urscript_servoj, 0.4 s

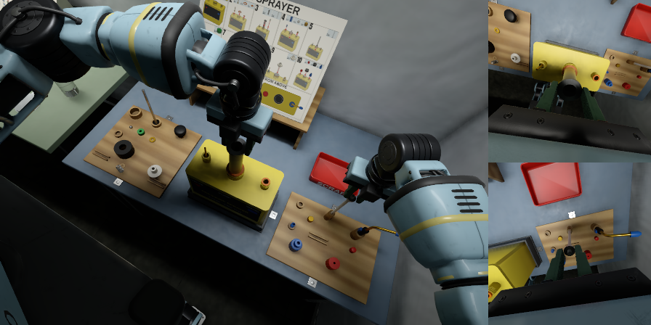R joints 124 52 -101 84 95 -85 27, 565 -360 197, -1 0 -100, 8 -100 0, 21. L joints 131 0 -90 77 -76 93 -99, 479 -70 307, -1 0 -100, 7 -100 0, 45. Torso joints 407. Base. Camera 222 -203 769, 43 19 -88, 49 -87 6
servoj([2.1592, 0.9067, -1.7713, 1.4747, 1.6600, -1.4813, 0.4775]) # right
rq_move(206) # right
servoj([2.2847, 0.0014, -1.5722, 1.3444, -1.3179, 1.6275, -1.7194]) # left
rq_move(152) # left
set_torso([0.407])
set_base([0.000, 0.000, 0.0000])

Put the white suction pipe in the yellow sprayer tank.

servoj([2.2056, 0.0100, -1.6243, 1.3884, -1.3846, 1.5536, -1.6972]) # left
rq_move(162) # left
